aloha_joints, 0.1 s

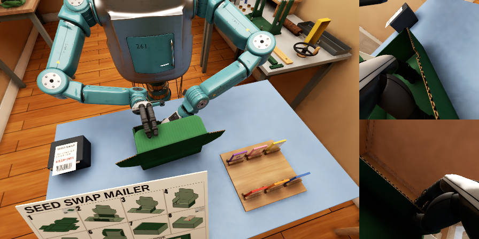R joints 72 26 -98 107 -57 -82 106, 579 -29 230, 96 16 -22, 22 3 98, 0, tips 15 41 123, 23 53 125, 3 54 125. L joints 87 32 -106 101 74 -33 0, 465 31 16, 1 -1 -100, -30 95 -1, 84, tips 15 4 124, 20 -94 126, 4 -98 125. Torso joints 256. Base. Camera 844 7 667, -56 9 -82, 16 99 0
[1.527, 0.558, -1.843, 1.754, 1.300, -0.574, 0.006, 0.88, 0.015, 0.004, 0.124, 0.020, -0.094, 0.126, 0.004, -0.098, 0.125, 1.258, 0.455, -1.715, 1.870, -0.995, -1.438, 1.851, 0.00, 0.015, 0.041, 0.123, 0.023, 0.053, 0.125, 0.003, 0.054, 0.125, 0.256, 0.000, 0.000, 0.000]

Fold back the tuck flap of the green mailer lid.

[1.515, 0.553, -1.853, 1.737, 1.304, -0.569, -0.010, 0.72, 0.015, -0.004, 0.125, 0.020, -0.093, 0.126, 0.005, -0.095, 0.125, 1.237, 0.411, -1.752, 1.730, -1.071, -1.439, 1.956, 0.00, 0.017, 0.058, 0.116, 0.020, 0.039, 0.119, 0.004, 0.044, 0.120, 0.255, 0.000, 0.000, 0.000]
